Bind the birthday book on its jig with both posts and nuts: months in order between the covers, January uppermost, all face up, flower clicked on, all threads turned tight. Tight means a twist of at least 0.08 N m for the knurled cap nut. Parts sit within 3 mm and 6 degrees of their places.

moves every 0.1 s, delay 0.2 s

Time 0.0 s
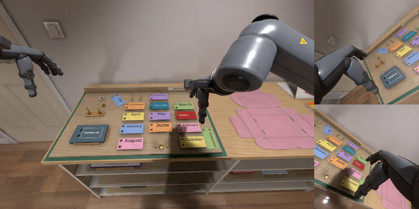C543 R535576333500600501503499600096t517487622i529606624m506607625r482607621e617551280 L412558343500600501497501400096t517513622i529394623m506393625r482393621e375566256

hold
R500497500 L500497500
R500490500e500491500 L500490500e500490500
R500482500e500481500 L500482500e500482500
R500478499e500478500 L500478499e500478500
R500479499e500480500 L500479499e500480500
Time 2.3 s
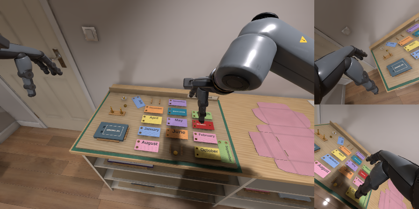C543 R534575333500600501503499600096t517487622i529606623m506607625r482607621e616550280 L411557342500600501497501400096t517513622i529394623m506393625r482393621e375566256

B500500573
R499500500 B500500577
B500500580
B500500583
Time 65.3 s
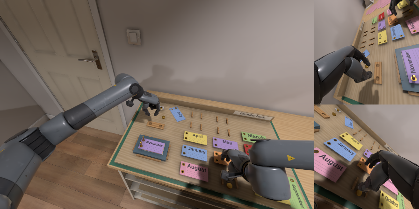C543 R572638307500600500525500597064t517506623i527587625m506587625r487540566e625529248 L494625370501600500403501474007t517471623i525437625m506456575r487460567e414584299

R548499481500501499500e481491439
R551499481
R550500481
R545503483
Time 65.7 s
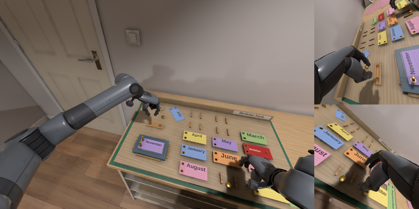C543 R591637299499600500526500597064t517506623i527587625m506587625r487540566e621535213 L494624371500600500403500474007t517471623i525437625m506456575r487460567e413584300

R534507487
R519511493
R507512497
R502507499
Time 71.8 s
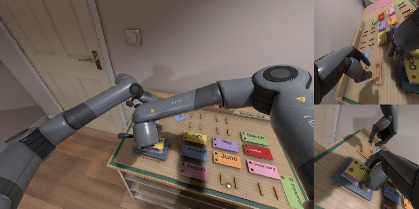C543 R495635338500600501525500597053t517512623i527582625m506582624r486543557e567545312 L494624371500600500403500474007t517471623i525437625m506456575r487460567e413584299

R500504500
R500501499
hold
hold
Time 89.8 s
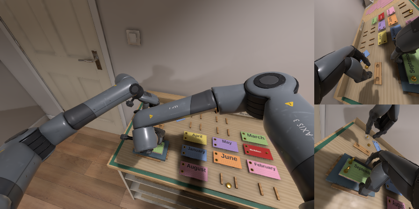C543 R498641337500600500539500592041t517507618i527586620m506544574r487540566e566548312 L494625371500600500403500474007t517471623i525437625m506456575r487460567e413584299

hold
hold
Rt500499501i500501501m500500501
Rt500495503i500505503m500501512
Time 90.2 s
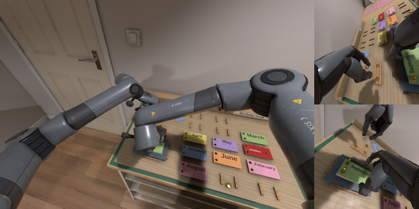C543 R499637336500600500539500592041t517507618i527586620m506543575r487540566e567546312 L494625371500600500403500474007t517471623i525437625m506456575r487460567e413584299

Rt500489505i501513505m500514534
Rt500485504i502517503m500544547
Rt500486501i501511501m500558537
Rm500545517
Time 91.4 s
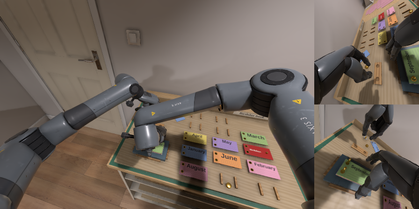C543 R499637336500600500539500592096t516487622i529606623m506607624r487540566e567546312 L494625371500600500403500474007t517471623i525437625m506456575r487460567e413584299

R515499490500499500500t500516502i499488501m500489500
R527499483500498500500t500517501i499489501m500487500
R537499476500497500500t500511500i499489500m500487500
R544499471500496500500t500504500i499494500m500494500
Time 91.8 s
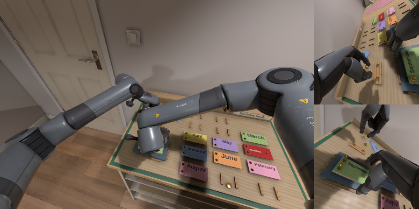C543 R504637333500600500538500593083t517498624i528596625m506600624r487540566e570545311 L494625371500600500403500474007t517471623i525437625m506456575r487460567e413584299

R547499469500495500500t500502500i500495500m500495500
R548499469500494500500i500497500m500496500
R547500469500495499500
R542502471500496499500
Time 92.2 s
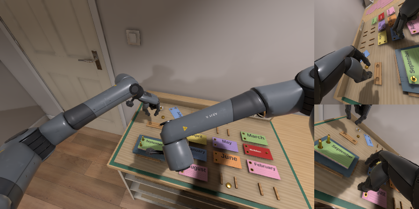C543 R520637323500600500533500594068t517505624i527589625m506591624r487540566e586540305 L494625371500600500403500474007t517471623i525437625m506456575r487460567e413584299

R536505476500497500500
R523510485
R510513493
R503510498
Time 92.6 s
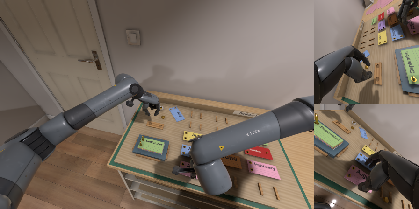C543 R540638309499600500526500596064t517506624i527587625m506587624r487540566e602536294 L494625371500600500403500474007t517471623i525437625m506456575r487460567e413584299

hold
hold
hold
R499507502500499500500
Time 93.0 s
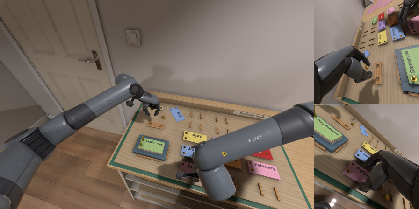C543 R542642308500600500526500596064t517506624i527587625m506587624r487540566e604538293 L494625371500600500403500474007t517471623i525437625m506456575r487460567e413584299

R498514505
R499516504
R500514502
R500509500
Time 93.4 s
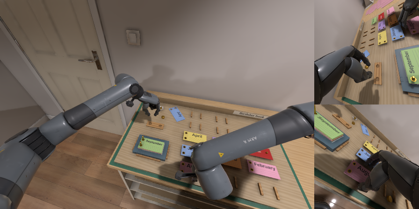C543 R541645309500600500525500597064t517506624i527587625m506587624r487540566e602540295 L494625371500600500403500474007t517471623i525437625m506456575r487460567e413584299

hold
hold
Rt500503500i500497500m500497500
Rt500508500i499492500m500492500
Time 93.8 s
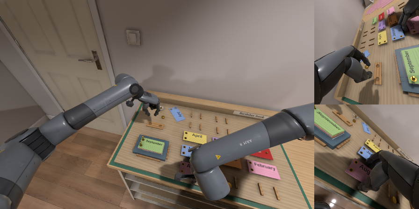C543 R541649310500600500525500597064t517506624i527587625m506587624r487540566e601543296 L494625371500600500403500474007t517471623i525437625m506456575r487460567e413584299

Rt500512500i499489500m500488500
Rt500504500i500498500m500498500
Rt501507500i500498500m500499500r500500498
Rt501511499i500498500m500499499r500500497
Rm500497499
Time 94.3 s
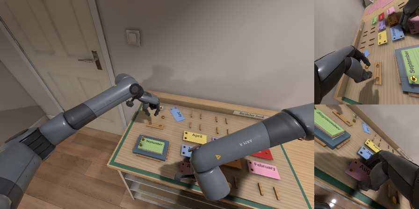C543 R541649310500600500525500597054t516510624i527581625m506581625r487540566e601543296 L494625371500600500403500474007t517471623i525437625m506456575r487460567e413584299

Rt501511499i500494499m500494499r500500497
R500499500i499492499r500500497
R500494500
R500487500i500493500r500500497
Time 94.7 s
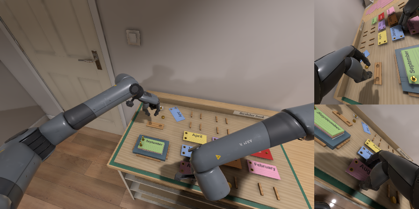C543 R541649310500600500525500597054t517512623i527583625m506583624r487540563e601543296 L494625371500600500403500474007t517471623i525437625m506456575r487460567e413584299

R499478500
R495472503
R486476509r500501498
R476483517
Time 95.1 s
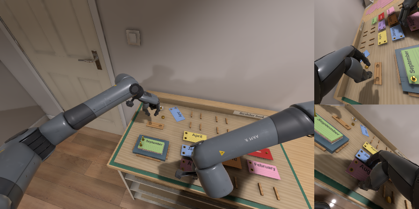C543 R541642310500600500525500597053t517512623i527582625m506582624r487540560e603539294 L494625371500600500403500474007t517471623i525437625m506456575r487460567e413584299

R467488524
R461491528r500501498
R458493529499499500500
R458493529
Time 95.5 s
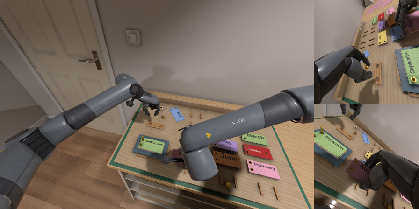C543 R531635317500600500526500597053t517512623i527582625m506582624r487541558e597535298 L494625371500600500403500474007t517471623i525437625m506456575r487460567e413584299

R458493528
R458494526
R459496522
R461498517
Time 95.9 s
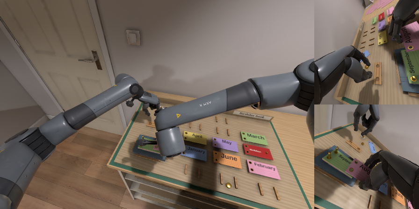C543 R513632329500600499525501597053t517512623i527582625m506582624r487542556e583537306 L494625371500600500403500474007t517471623i525437625m506456575r487460567e413584299

R470501511
R481504506
R492507502
R498508500
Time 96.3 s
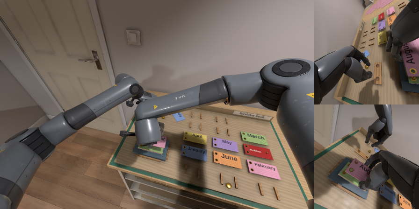C543 R497631337501600499525500597053t517512623i527582625m506582624r487542556e569541311 L494625371500600500403500474007t517471623i525437625m506456575r487460567e413584299

hold
hold
R500500500
hold
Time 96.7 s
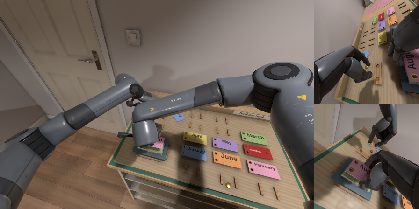C543 R494634338500600500525500597053t517512623i527582625m506582624r487542556e566543312 L494625371500600500403500474007t517471623i525437625m506456575r487460567e413584299

hold
R501502500
R500504501
R500505501
R500507500
R500508499
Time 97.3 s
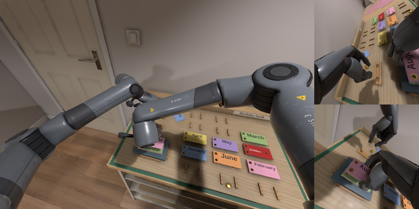C543 R495635338500600500525500597053t517512623i527582625m506582624r487542556e566543312 L494625371500600500403500474007t517471623i525437625m506456575r487460567e413584299

R500507499
R500504500
R500502500
hold
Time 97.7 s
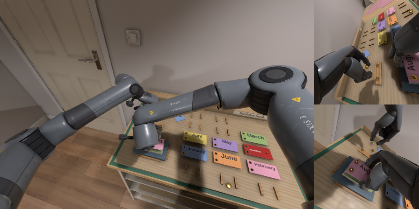C543 R495637338500600500525500597053t517512623i527582625m506582624r487542556e566545312 L494625371500600500403500474007t517471623i525437625m506456575r487460567e413584299

hold
R500504500 L496499495
R500509500 L491498489
R500512499 L483497479500501500500
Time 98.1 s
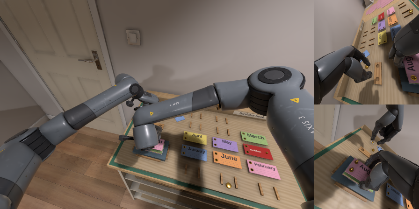C543 R495638338500600500525500597053t517512623i527582625m506582624r487542556e565545312 L494625371500600500403500474007t517471623i525437625m506456575r487460567e413584299

R499510499t500508500i500495500m500496500r500501500 L477495471500502500500
R499506499t500503500i500498500m500499500r500501500 L472494465500503500500
R501502499t500499500i500501500m500501500r500499500 L469493461499503500500
R504495499i500502500m500502500r500499500 L468493460499503500500
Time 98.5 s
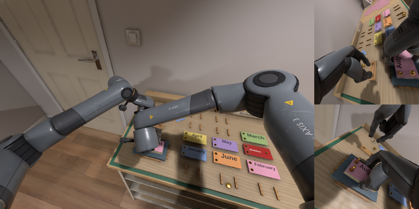C543 R495642338500600500525500597053t517512623i527582625m506582624r487542556e564548312 L489624364500600500403500475007t517471623i525437625m506456575r487460567e404585293

R507488498t500498500i500502500m500502500 L469493461499503500500
R508483498t500498500i500503500m500503500 L472494463499503500500
R508483498t500496500i500504500m500504500 L475494467499503501500e475481470
R505489499i500503500m500503500r500499504 L481496476
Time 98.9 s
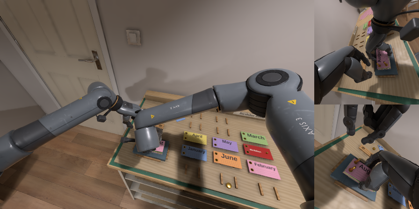C543 R496640337500600500525500597057t517510624i527584625m506584625r487542556e566546312 L474620346500600501402501480007t517471623i525437625m506456575r487460567e389581278

Rt500498500r500499505 L488497486499501500500
Rr500499508 L495499494
hold
R500500500r500500505
